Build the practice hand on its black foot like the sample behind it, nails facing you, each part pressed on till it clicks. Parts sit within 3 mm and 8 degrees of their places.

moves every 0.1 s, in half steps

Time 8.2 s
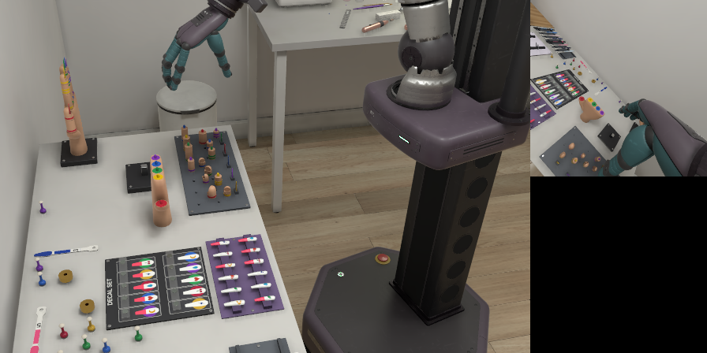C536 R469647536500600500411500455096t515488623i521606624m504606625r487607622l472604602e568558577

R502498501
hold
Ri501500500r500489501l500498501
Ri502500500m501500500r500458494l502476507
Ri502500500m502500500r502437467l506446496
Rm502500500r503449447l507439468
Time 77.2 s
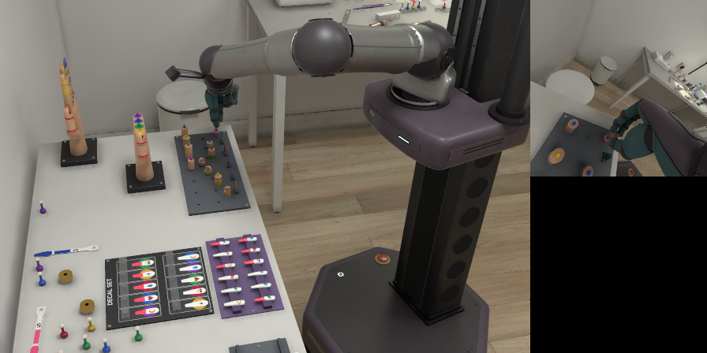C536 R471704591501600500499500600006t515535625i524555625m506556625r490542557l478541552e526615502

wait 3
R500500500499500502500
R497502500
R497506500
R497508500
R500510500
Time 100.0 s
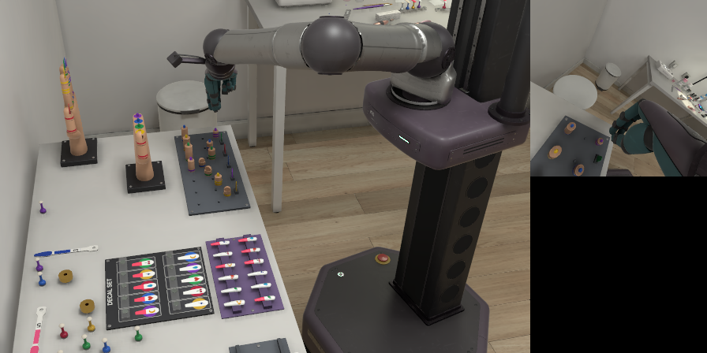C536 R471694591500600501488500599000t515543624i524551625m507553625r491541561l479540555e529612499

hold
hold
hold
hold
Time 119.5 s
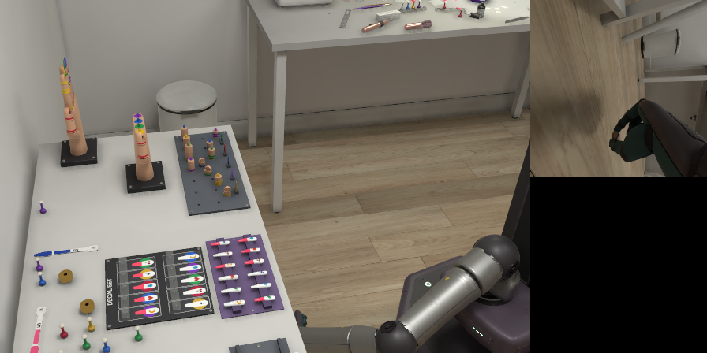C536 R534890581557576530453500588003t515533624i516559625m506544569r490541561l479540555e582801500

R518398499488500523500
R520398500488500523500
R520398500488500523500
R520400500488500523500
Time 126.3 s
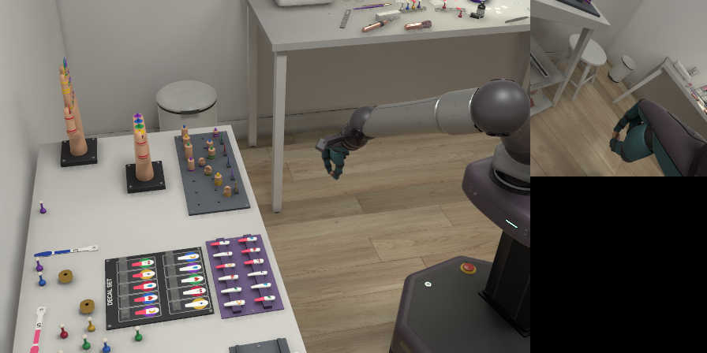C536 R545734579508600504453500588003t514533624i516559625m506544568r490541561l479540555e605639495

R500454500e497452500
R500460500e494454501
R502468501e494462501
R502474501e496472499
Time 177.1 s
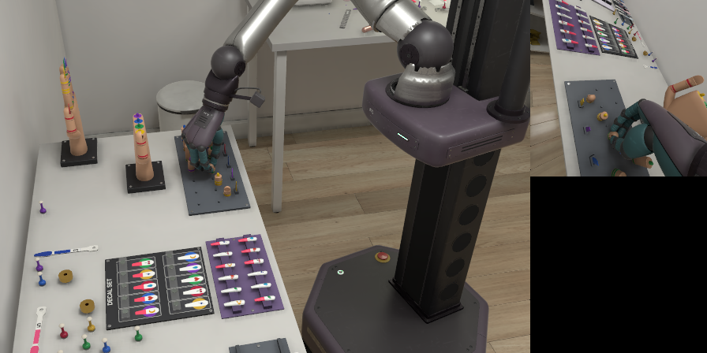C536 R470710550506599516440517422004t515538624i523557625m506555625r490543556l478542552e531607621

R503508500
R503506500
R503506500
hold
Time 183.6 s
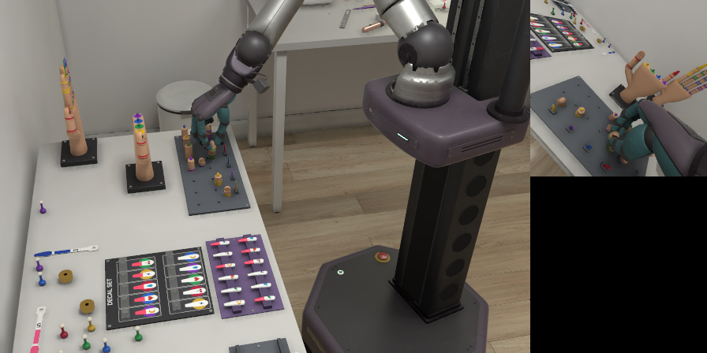C536 R471701562500600500409500459007t515535624i523557626m506556625r490542556l478542551e544588617

R498494533500538500500
R499502524500530500500
R499508514
R501506506502508501500
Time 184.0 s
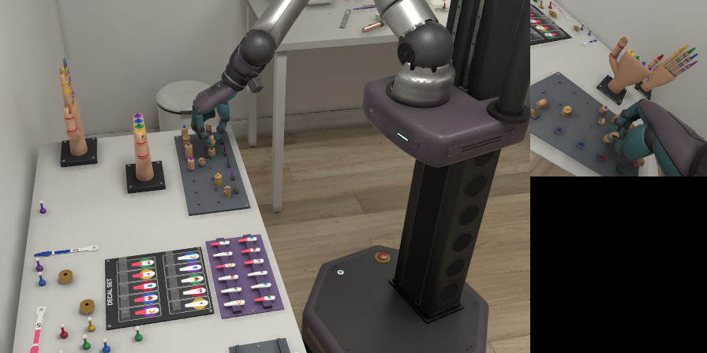C536 R470701567500600500403500477007t515535624i523557626m506556625r490542556l478542551e546593622

hold
hold
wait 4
R500500500
R498502499
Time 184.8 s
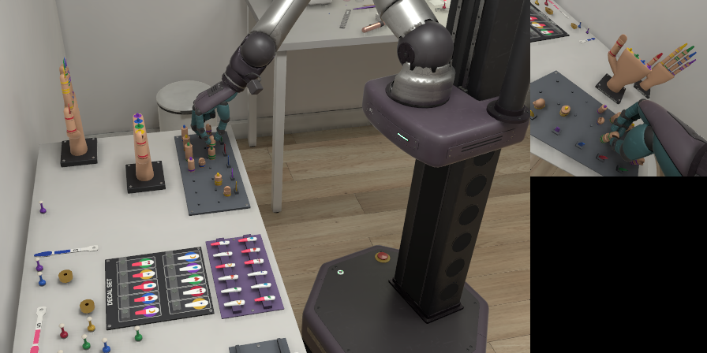C536 R470702567500600501402500478007t515535624i523557626m506556625r490542556l478542551e546594623

R498506499
R501508498
R501508498
R503508500
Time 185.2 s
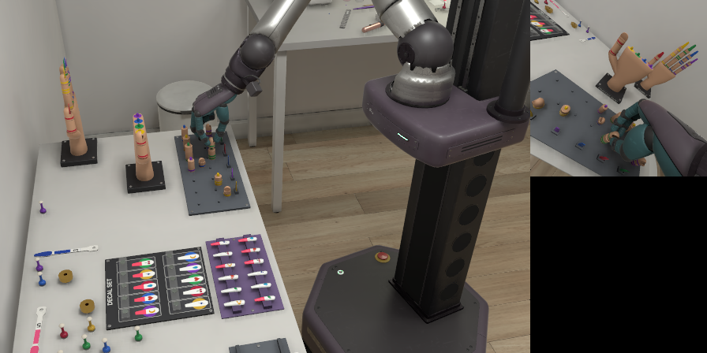C536 R470703567500600501402500478007t515535624i523557626m506556625r490542556l478542551e545595624

R503506500
hold
hold
R501508498501500498500t502514496i499492497m500494498r500501500
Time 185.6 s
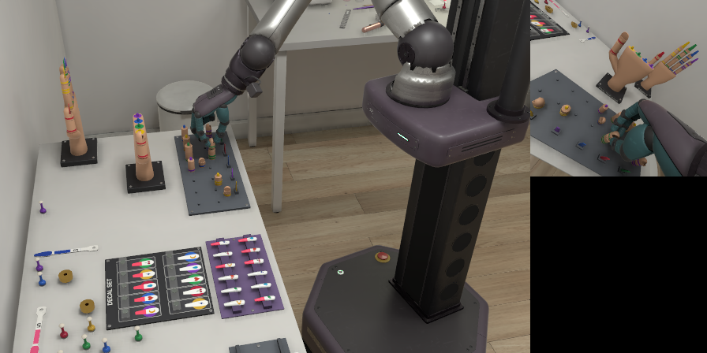C536 R470703567500600501402500478007t515535624i523557626m506556625r490542556l478542551e545596624

R501514498504500495500t503522491i498487494m499490495l500500501
R501518498t504527488i497485493m499488494
R503522500t504528488i497486494l501500500
R504522501t504527489l500500499
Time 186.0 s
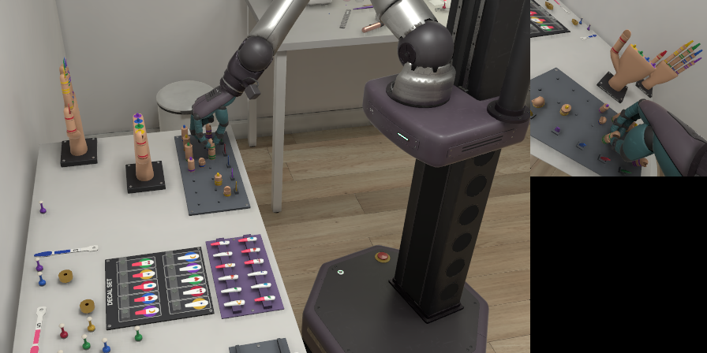C536 R470704567501600502402502478005t514535624i524556625m506556625r490543556l478542552e543596623

R506522502500500497500
Ri497487495m499487494
hold
hold
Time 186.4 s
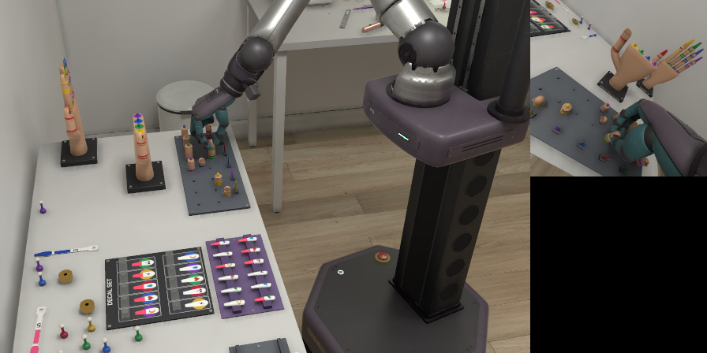C536 R470705567501600502402502478005t514536624i525555625m506556625r490543556l478542551e543596623

R503512500
R503504500
R500500500
R500498500
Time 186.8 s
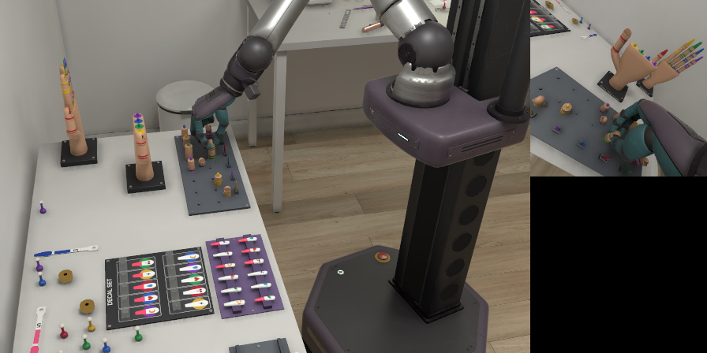C536 R470705567502600502402503478005t514536624i525555625m506556625r490543556l478542551e543595622

hold
hold
hold
Rt503520493i497490496m500490495
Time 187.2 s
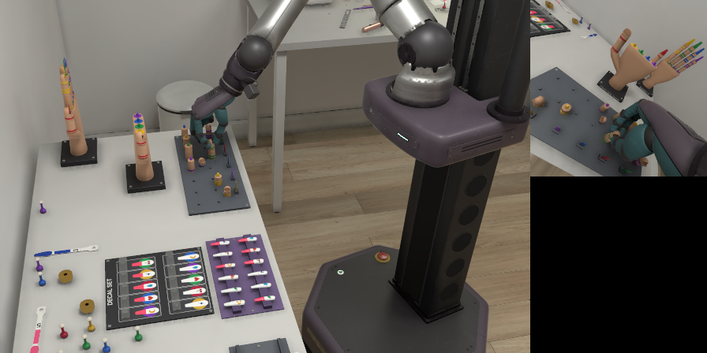C536 R470704567502600502402503478005t514536624i525556625m506556625r490543556l478542551e543595622

Rt501507498i499497499m500496498
Rt500499500i500501500m500501500
Rt500497500i500503500m500503500
Rt500496500i500505500m500505500
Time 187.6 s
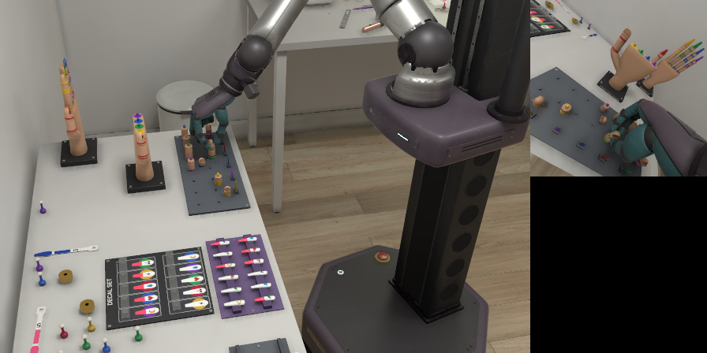C536 R470704567502600502402503478010t514533624i525558625m506558625r490543556l478542551e543595622

Rt501494500i500508500m500508500r500499502l501498504
Ri499506500m500506500r500498506l500499503
Rt501498500m500503500r500499505l501498506
Rl500500503
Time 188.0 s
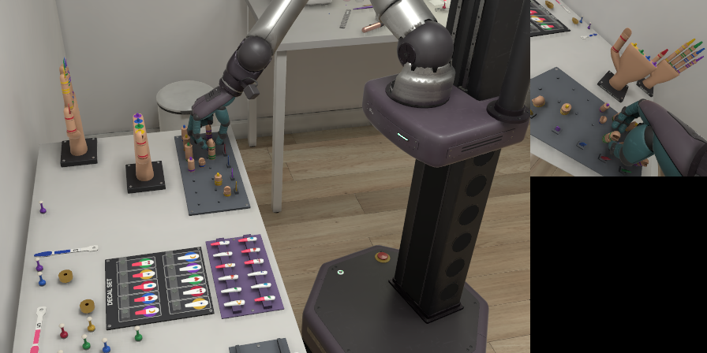C536 R470705567503600502402503478021t515528624i524564625m506565625r490541562l478540556e543595622

Rt500501500m500499500r500500502l500500503
Rr500500502l500500502
hold
Rr500500502
Rl501500501
hold
R503498500500498500500r500499501l501500501
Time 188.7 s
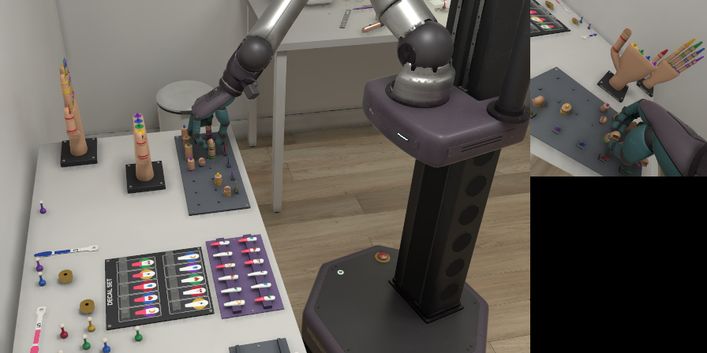C536 R470705567502600502402503478020t515529624i524565625m506564625r490541565l479539559e543595622

R503496500499496502500
R504494501498492503500r500499501
R504492501496490505500
R504492501496490505500
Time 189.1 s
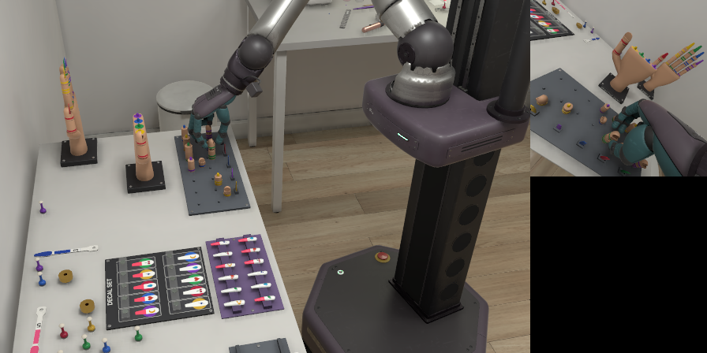C536 R470704567501600501404501474020t515529624i524565625m506564625r490540566l479539559e544594623

hold
R503498500
R503500500500500500500
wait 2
Rt500504500i500495500m501495500
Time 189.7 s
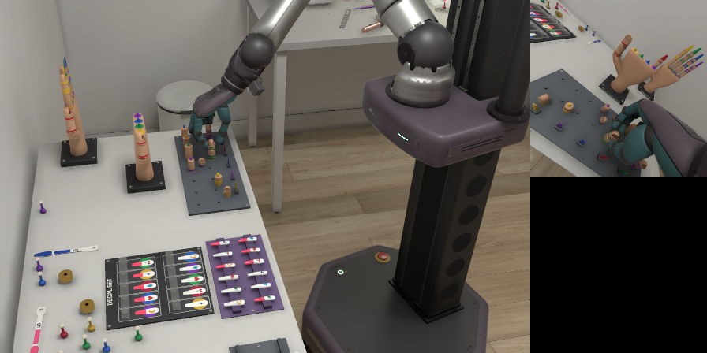C536 R470703567500600500404500472020t515529624i524564625m506564625r490540566l479539559e545594623

hold
Ri500495500m500495500
Rt500503500i500495500m500495500
Rt500503500i500495500m500495500
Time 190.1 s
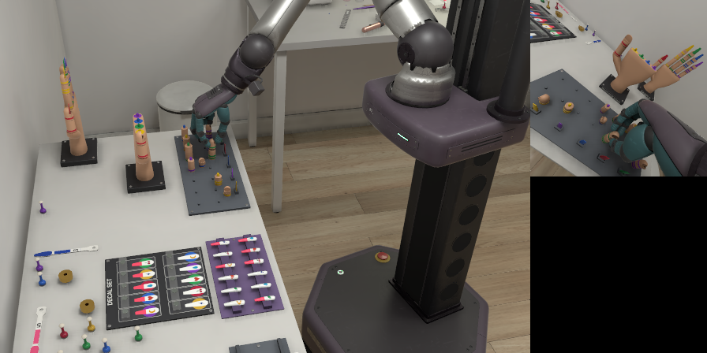C536 R470703567500600500404500472010t515533624i524558626m506558626r490540566l479539559e545594623

Rt500499500i500494500m500494500
Rt500502499i499499499m500499499
Rt501507498i499498499m499498498r500500499l500500499
Rt501513496i499498498m499498497r500500497l500500497
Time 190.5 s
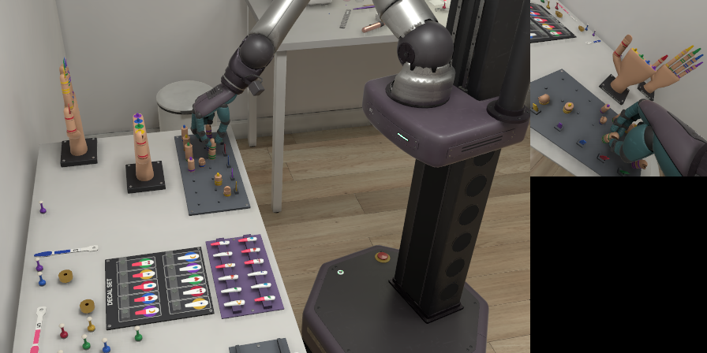C536 R470703567500600500404500472008t515533624i524556625m506556625r490540565l479539559e545594623

Rt501513497i499496499m500496498
Rt501511497i499495498m500495498r500500497
Rt501509497i499494498r500500497l501501498
Rl501501498
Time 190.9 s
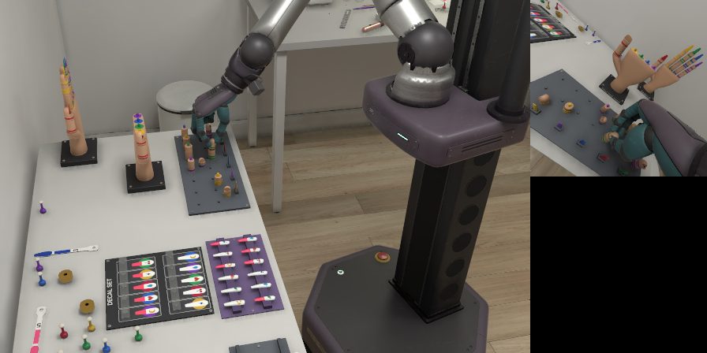C536 R470703567500600500404500472005t515536623i524556625m506556625r490540561l479540556e545594623

Rt501508498r500500497l500501498
hold
Rt501509498m500495498r500501497l500500498
hold
R500504500t501510497m500494498l500501498
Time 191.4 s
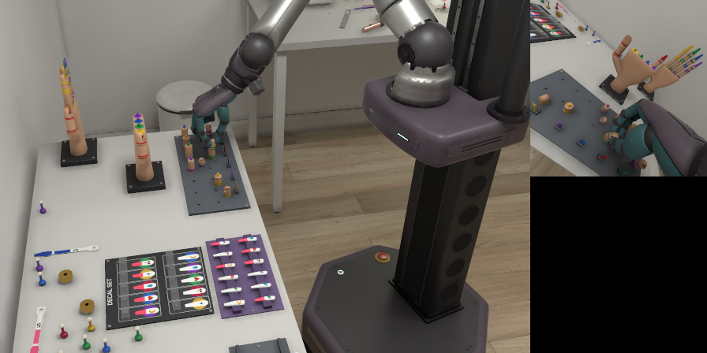C536 R470703567500600500404500472005t515536624i524556625m506556625r491541558l479541553e545594623

R501510498i499494498r499501500l500501500
R503518500r499501501l500500501
R506528499t501512496m499494497
R507532500t501513495i498495498
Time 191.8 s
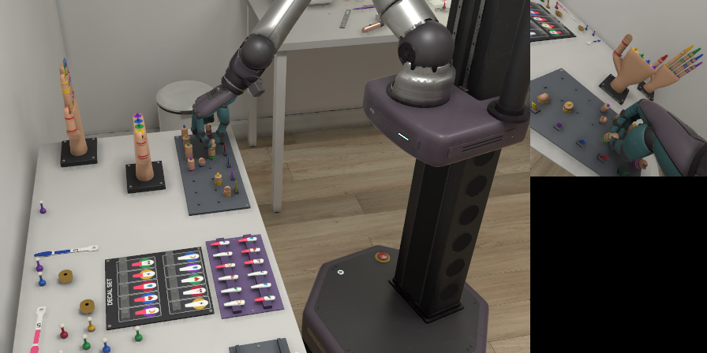C536 R470704567499600500404499472004t514535624i524554625m506554624r490542559l478541553e545596624

R507532500t501509497i499497499m500496498r500500501
Rt501506499i499498500m500498500r500500502l501499501
hold
Rt502507498m500497499r500500502l501499502
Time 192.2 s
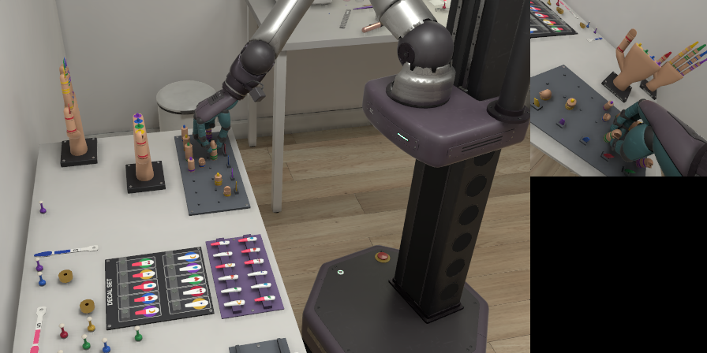C536 R471708567500600500404500472006t513534624i524557626m506553624r490541560l479540554e544599626

Rt502509497i498493497
R503504500t503511497i498491497m500498499
Rt503512497m500497499
Rt503513496i498490496r500500499l500500499
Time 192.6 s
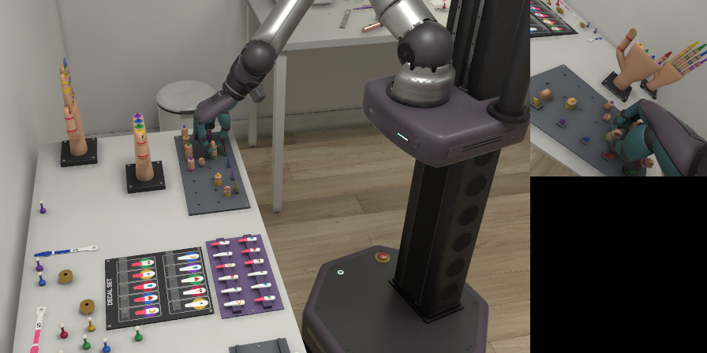C536 R471708567500600500404500472006t513535624i525557626m506553624r490541561l479540556e544600626

Rt503514496m500497499
Rt503515495i497489496m500496499l500501499
R503502500t504516495r500500499
Rt504517494i497488496m500496498l500501499
Rt504518494i497487495m500495498r500501499
Rt504519493i497486495m499494497r500501499
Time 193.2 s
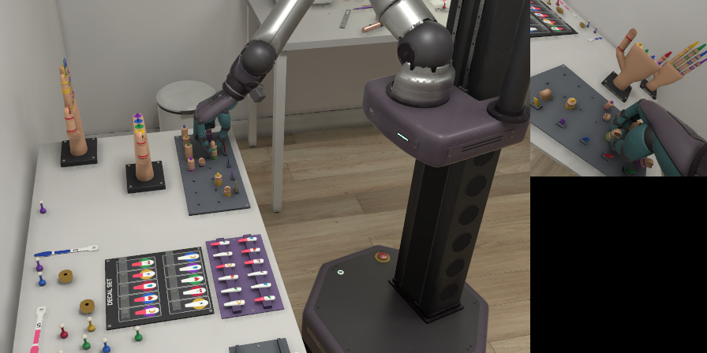C536 R471708567500600500404500472005t513535624i525557626m506553624r490541560l478541554e544600626

hold
Rt504521492i496485494r500500498l501500499
hold
Rt505522491i496483493m500495497l500500499
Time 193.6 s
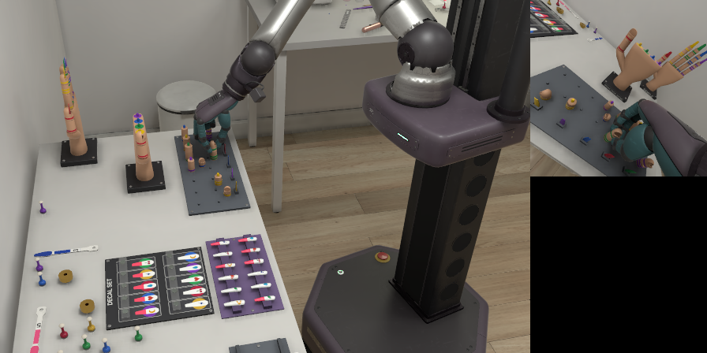C536 R471708567500600500404500472003t513536623i524558626m505551624r490542558l479541553e544600626

R502502501t503511497i499491497m500497499
Rt501500500i501500500m500500501r500500501l500500501
Rt500498500i499502500m500503500
Rt500496500i500505500m500505500
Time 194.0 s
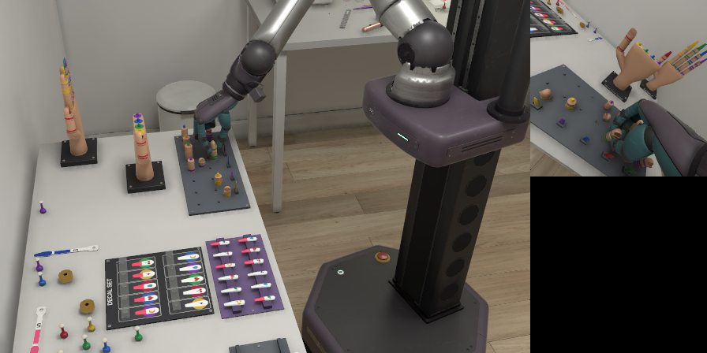C536 R471708567500600500404500472007t513534624i525559626m505553624r490542559l478541554e544599626

Rt501492500i499510499m500512500r500500502l500500502
Rt502491500m500513501l501498503
Rt502496500i499504499m501509501r500500502
Rt501500501i499500500r500500502l501499503
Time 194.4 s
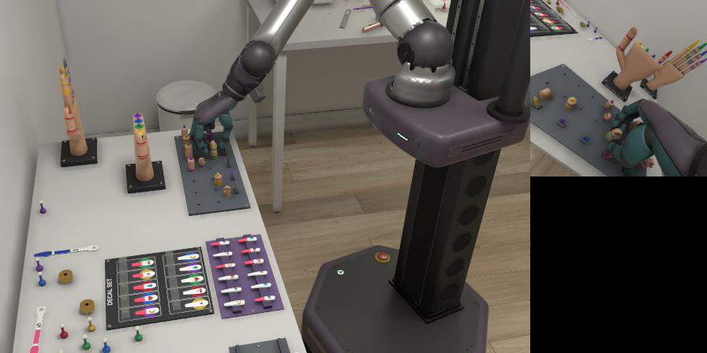C536 R471708567500600500404500472025t514526624i524567625m506565625r490542561l479539556e544600626

Ri500498500l500500503
Rr500500502l500500502
Ri500499500r500500502l500500502
hold
Rr500500502
Rr500499501
R501498498r500499501
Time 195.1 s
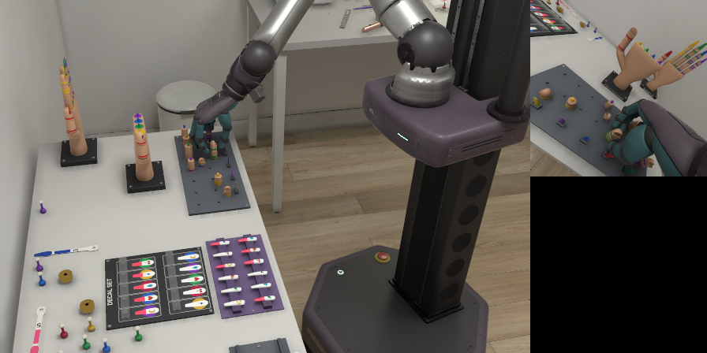C536 R471708567500600500404500472023t515528625i524566625m506566625r490541565l479539560e544600626

R502492497500496500500r500499501
R502486497500494500500
R505482496500492500500
R504482495500492500500
